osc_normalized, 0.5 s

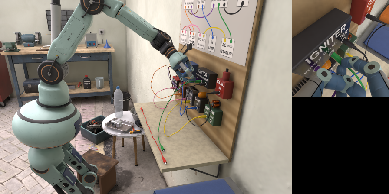R 635 -147 275, 56 -56 -61, -83 -41 -38, 15, tips 0 28 100, 8 6 145, -7 6 145. Base. Camera 329 -1035 547, 9 92 -37, 100 -9 1

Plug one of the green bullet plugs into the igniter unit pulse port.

[0.063, 0.010, 0.004, -0.004, -0.005, 0.005, 0.97, 0.000, 0.000, 0.000, 0.000, 0.000, 0.000, 0.000, 0.000, 0.000, 0.000, 0.000, 0.000]
